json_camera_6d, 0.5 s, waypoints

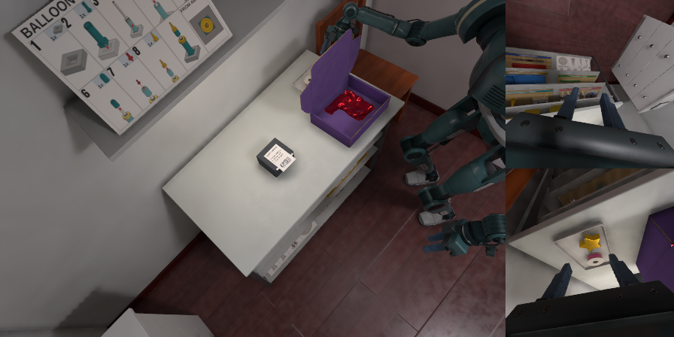R 355 -530 1485, -30 69 66, 58 68 -46, 69. L 570 242 1014, -40 40 82, -63 53 -57, 40. Base. Camera 1247, -20 -42 -88
{"right": {"position": [0.355, -0.530, 1.485], "rotation": [0.761, -0.241, 0.602, 0.576, 0.678, -0.456], "gripper": 0.069}, "left": {"position": [0.570, 0.242, 1.014], "rotation": [0.660, 0.750, -0.040, -0.634, 0.527, -0.566], "gripper": 0.040}, "base": [0.000, 0.000, 0.000]}

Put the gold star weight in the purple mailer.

{"right": {"position": [0.346, -0.485, 1.540], "rotation": [0.779, -0.355, 0.517, 0.600, 0.660, -0.452], "gripper": 0.069}, "left": {"position": [0.571, 0.242, 1.013], "rotation": [0.659, 0.751, -0.039, -0.634, 0.527, -0.565], "gripper": 0.040}, "base": [0.000, 0.000, 0.000]}
